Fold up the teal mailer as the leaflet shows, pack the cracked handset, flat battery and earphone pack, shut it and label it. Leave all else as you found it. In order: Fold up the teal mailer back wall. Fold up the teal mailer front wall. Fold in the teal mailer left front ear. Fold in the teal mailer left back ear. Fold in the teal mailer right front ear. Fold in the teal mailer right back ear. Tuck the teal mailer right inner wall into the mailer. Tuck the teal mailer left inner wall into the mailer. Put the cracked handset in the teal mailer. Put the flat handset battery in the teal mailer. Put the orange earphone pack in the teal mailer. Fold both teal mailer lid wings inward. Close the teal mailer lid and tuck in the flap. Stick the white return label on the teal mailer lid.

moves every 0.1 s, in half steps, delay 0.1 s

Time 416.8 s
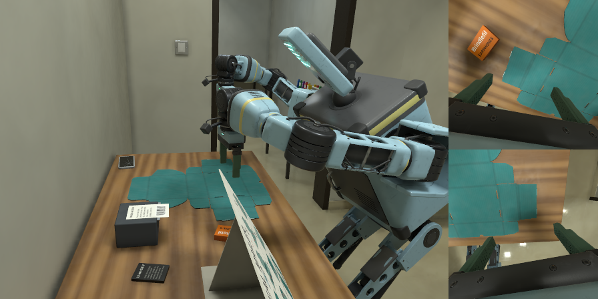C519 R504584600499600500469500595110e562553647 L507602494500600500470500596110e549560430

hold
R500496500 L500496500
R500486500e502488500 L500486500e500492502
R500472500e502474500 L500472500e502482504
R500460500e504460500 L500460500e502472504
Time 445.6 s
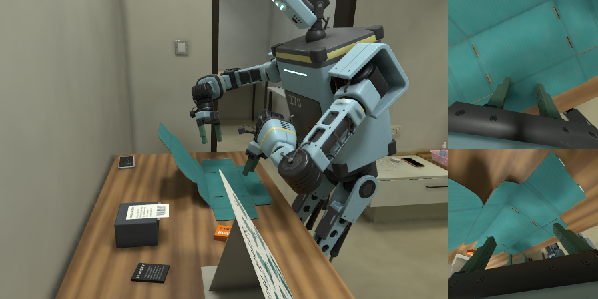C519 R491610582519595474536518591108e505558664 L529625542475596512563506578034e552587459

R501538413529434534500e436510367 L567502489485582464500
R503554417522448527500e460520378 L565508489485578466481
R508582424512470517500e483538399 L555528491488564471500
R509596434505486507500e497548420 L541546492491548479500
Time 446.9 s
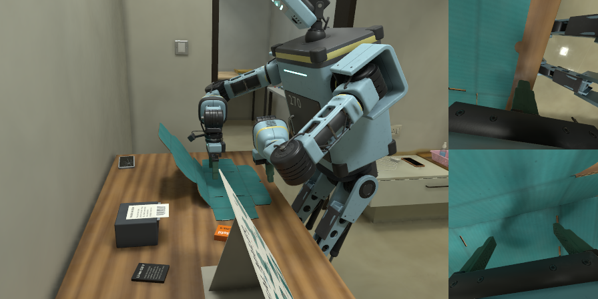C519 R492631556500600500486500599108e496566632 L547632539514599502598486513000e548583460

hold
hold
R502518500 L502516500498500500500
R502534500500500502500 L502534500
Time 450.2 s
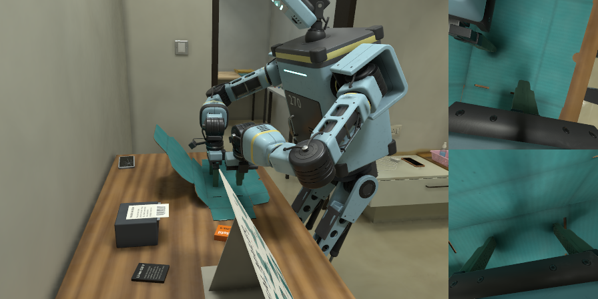C519 R492638556499600500487499599108e497570631 L517631530496595530599500513000e556577445

L529476506496500499500
L558454514491500495500
L578458522483502490500e472488518
L588478527476502485500e461498540
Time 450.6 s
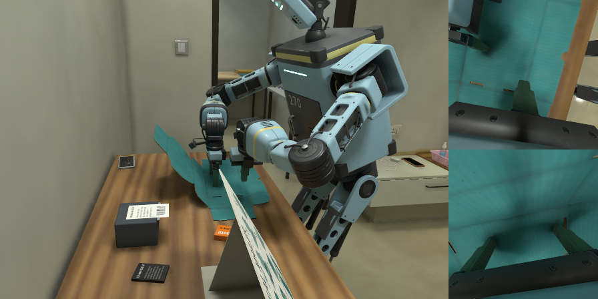C519 R492638556499600500487499599108e497570631 L525624532499597526599498513000e554576447

L588494527473502481500e459510554
L586506525473502481500
L567526519478502487500
L546544514485502490500
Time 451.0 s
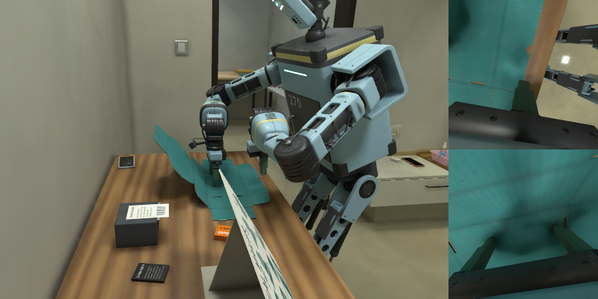C519 R492638556499600501487499599108e497570631 L542623537510599509599489513000e547578456

L523534507
L506512503498500498500
L500500500
hold
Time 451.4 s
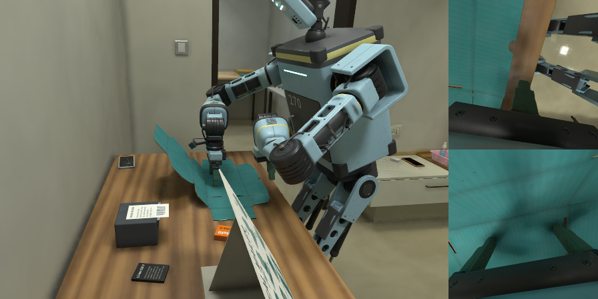C519 R492638556499600500487499599108e497570631 L549630539514599501598486513000e547582461

hold
hold
L496522499
L491542495500502500500
L487544494
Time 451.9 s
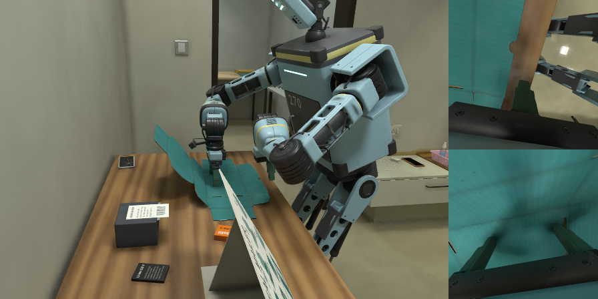C519 R492638556499600500487499599108e497570631 L548633539514599501598486513000e548583461

L483534496
L479522497
L475508497
L477488497
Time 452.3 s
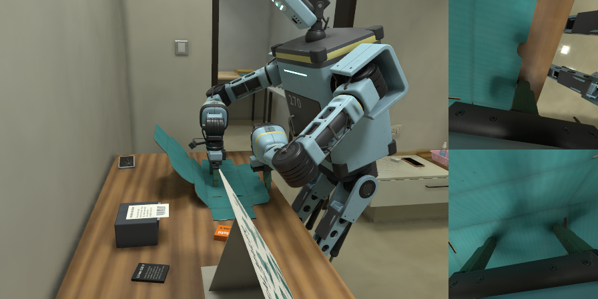C519 R492638556499600500487499599108e497570631 L545639538514599501598486512000e549584460

L477470497502500502500
L473460497503500504500
L465456497505498507500
L455456496512498513500
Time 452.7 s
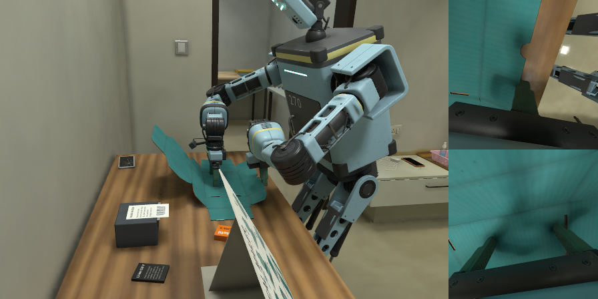C519 R493638556499600501487499599108e497570631 L541634537514599502598486512000e547581460

L448458491518498516500
L443468483525498519500
L442480475527498519500
L442494473526498515500
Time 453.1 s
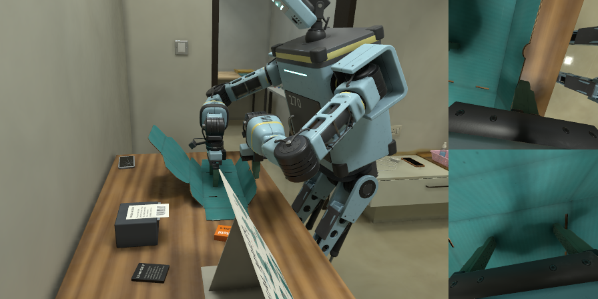C519 R492638556499600500487499599108e497570630 L531626535504599514599494512000e549577452

L440510476524498511500
L441526482515500506500
L448534487e500500500
L467524494
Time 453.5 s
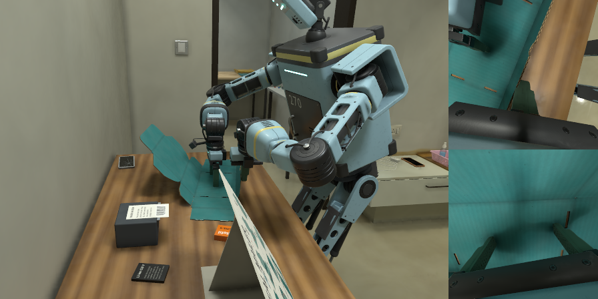C519 R493638556499600500487499599108e497570631 L520627530497595530599500511000e556576444

L488514498500498500500
hold
hold
hold
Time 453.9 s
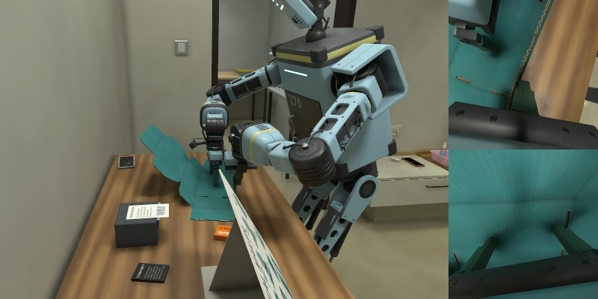C519 R493638556499600500487499599108e497570631 L516630530496595531599500512000e556576445

L531484504
L566470509
L584480511
L588494508500500498500
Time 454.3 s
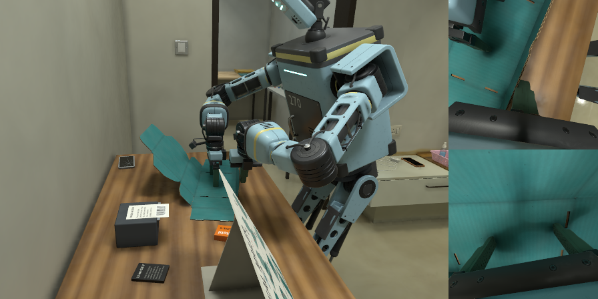C519 R493638556499600500487499599108e497570631 L523627530496595531599500512000e557576443

L564470494501492494500
L531440478504482487500
L513444464507466475500
L508464457509452462500
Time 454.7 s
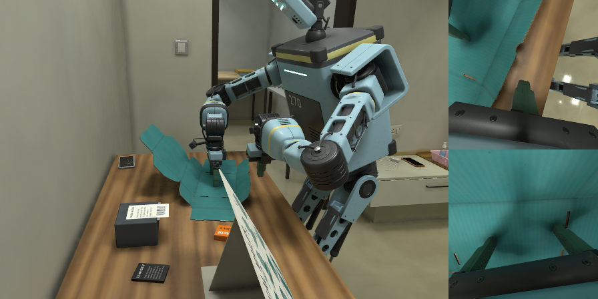C519 R493638556499600500487499599108e497570631 L536618528499595532597493522000e564574437

L506480451510442456500
L506490451510436452500e549480461
L506502455508432455500e552482467
L507510461507430459500e555490471
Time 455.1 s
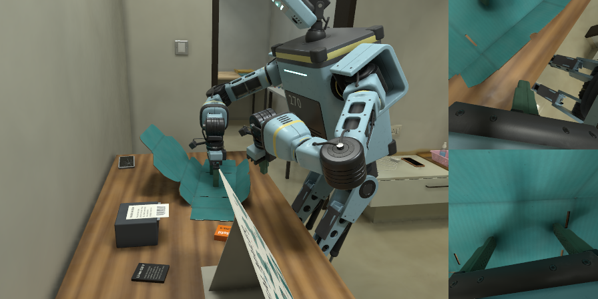C519 R493638556499600500487499599108e497570631 L538615518513590542571462559000e574570429

L508522469505428461500e553496477
L509532475501428464500
L506538481499430466500
L506546487498436470500
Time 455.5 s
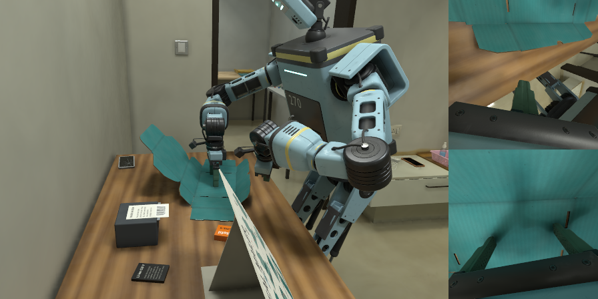C519 R493638556499600500487499599108e497570631 L540620511513585552518447583000e585569425

L502562500497450478500
L495570511498466484500
L495546511501484492500
L499516504
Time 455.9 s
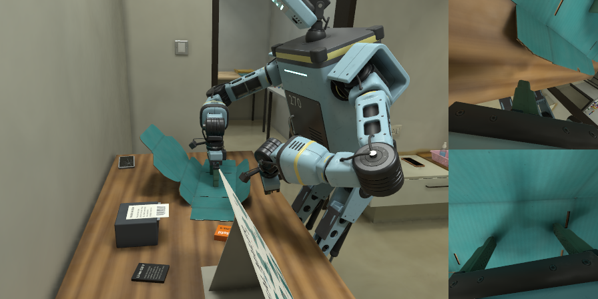C519 R493638556499600500487499599108e497570631 L540633511509583554481448583000e588574427

hold
hold
R515510504500490498500 L511494507
R529510504500478498500 L524488513
